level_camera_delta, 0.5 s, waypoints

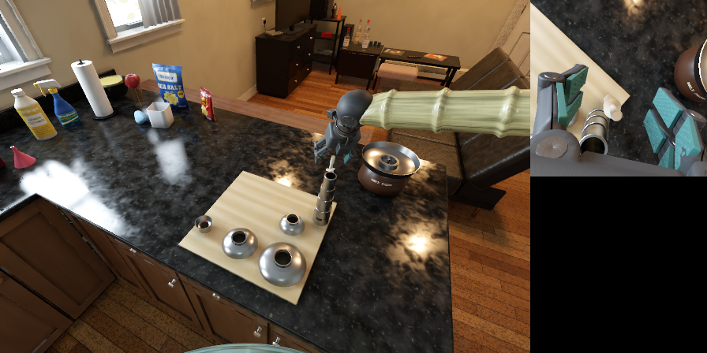R 211 490 641, 0 91 42, 100 0 1, 80. Base. Head 18 42. Camera 740, 0 67 74, 100 0 0

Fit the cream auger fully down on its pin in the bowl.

R500506502500500500460
